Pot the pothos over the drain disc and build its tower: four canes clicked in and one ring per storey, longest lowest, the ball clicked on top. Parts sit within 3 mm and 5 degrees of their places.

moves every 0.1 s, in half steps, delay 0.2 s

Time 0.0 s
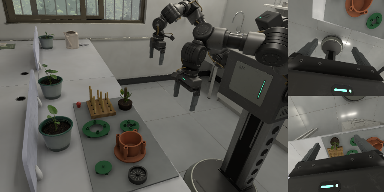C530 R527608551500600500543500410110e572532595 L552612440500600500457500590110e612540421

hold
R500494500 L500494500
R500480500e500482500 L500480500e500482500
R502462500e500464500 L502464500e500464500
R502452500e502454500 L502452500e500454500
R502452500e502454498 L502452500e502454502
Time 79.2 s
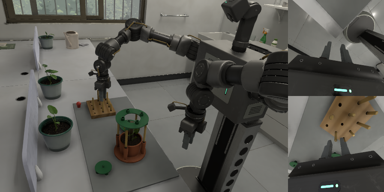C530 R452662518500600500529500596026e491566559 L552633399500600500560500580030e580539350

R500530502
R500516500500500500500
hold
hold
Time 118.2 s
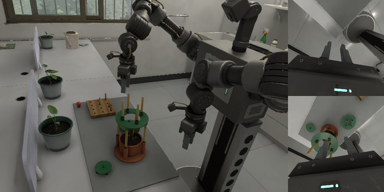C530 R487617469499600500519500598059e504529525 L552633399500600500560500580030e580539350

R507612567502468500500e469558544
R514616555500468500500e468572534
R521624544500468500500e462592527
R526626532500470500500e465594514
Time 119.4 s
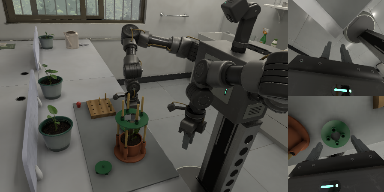C530 R495676491500600500472500596092e487571541 L552633399500600500560500580030e580539351

hold
hold
R500514498
R498528498
R498536498
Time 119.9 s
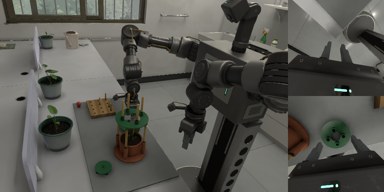C530 R495676491500600500472500596092e487572541 L552633399500600500560500580030e580539351

R500534500e498536498
R500526500e498534506
R502516500e497526510
hold
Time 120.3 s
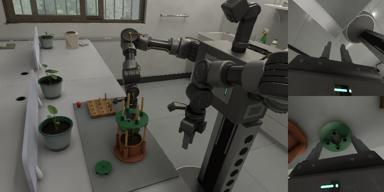C530 R495683491500600500472500596092e487577539 L552633399500600500560500580030e580539351

R500504500
hold
hold
hold
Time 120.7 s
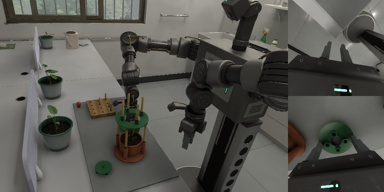C530 R495685491500600500472500596092e486581540 L552633399500600500560500580030e579538350

R502500500500500500476
hold
R500500500
hold
hold
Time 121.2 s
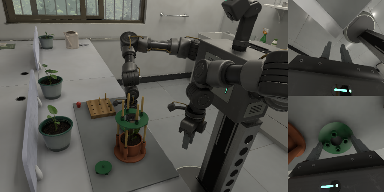C530 R495685491500600500472500596084e486581540 L552633399500600500560500580030e579538350

hold
R500498500500500500494
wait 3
R500480500
R500456500500502500500
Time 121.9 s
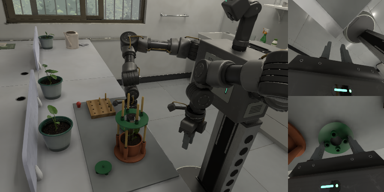C530 R495685491500600500472500596073e486581540 L552633399500600500560500580030e579538350

R500420500500506500500
R502390496500510500500
R500372494500514500500e513408515
R501368490500518500500e520402507
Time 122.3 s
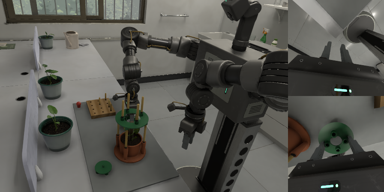C530 R495673491500600500475500597073e487575542 L552633399500600500560500580030e579538350

R501366484500520500500
R502366478502522498500
R502368470502522498500e537398485
R503370464500524500500e544396477
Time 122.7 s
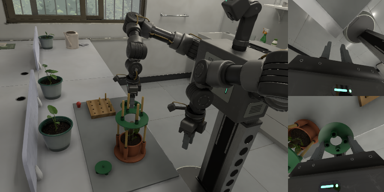C530 R495645488500600499488501599073e490555545 L552633399500600500560500580030e579538350

R503374454500524500500e548400469
R504376444500524500500e555404458
R505384432500522500500e554418442
R506394418500522500500e557428428
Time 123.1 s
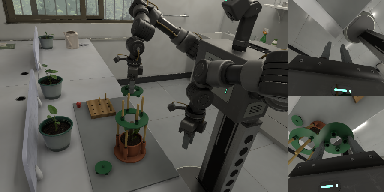C530 R496619480500600500505500600073e499534541 L552633399500600500560500580030e579538350

R505412402500520500500e557440408
R506434390500520500500e550462393
R506476386500516500500e532496388
R505516396500512500500e515522399
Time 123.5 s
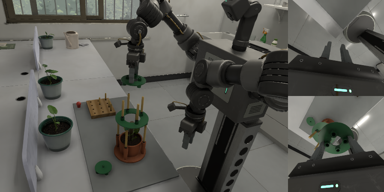C530 R497598462500600500521500598073e511519526 L552633399500600500560500580030e579538350

R503540432498508500500e499530436
R500544472
R498534498498502500500
R500518504
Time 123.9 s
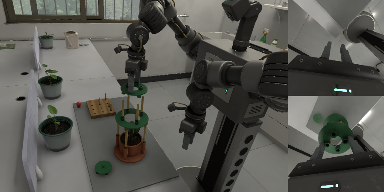C530 R498601444500600500529500596073e516520505 L552634399500600500560500580030e579538350

R500508502
hold
hold
hold
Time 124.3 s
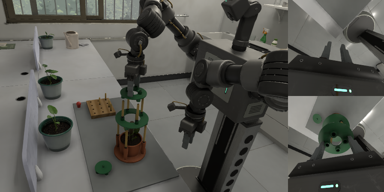C530 R498605444500600499529500596073e513523505 L552633399500600500560500580030e579538350

R500500502
hold
hold
R502510500
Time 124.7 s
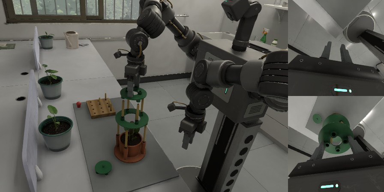C530 R498605444500600500529500596073e513524505 L552633399500600500560500580030e579538350

R502520500
R500526500
R500526500
R500520500
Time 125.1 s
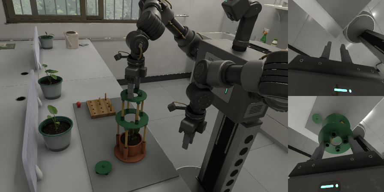C530 R498608444500600500529500596073e512525505 L552633399500600500560500580030e579538350

R500514500
hold
hold
hold
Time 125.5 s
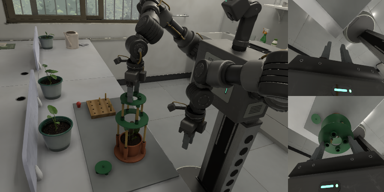C530 R498611444500600500529500596073e510527505 L552633399500600500560500580030e579538350

R500504500500500500515
hold
hold
hold
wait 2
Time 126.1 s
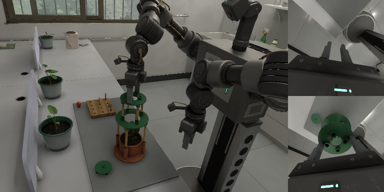C530 R498612444501600500529500596088e510527505 L552633399500600500560500580030e579538350

R500482500
R500462502
R495444512
R490442529500502500493
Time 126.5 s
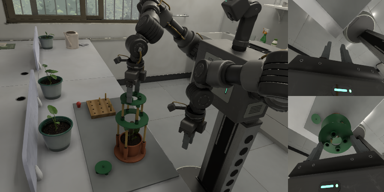C530 R498609444501600500529500596088e511527505 L552633399500600500560500580030e579538350

R476470560500504500500
R462508590500506500493
R452542605500508500493e464514590
R452558607500508500493
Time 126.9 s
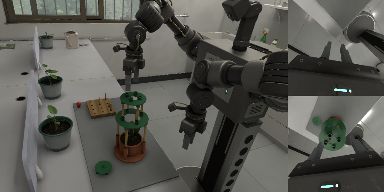C530 R495601452500600500531500595081e513521511 L552633399500600500560500580030e579538350

R457564601502508500500
R459568599502510500493
R459572595500510500500
R459576595500510500493
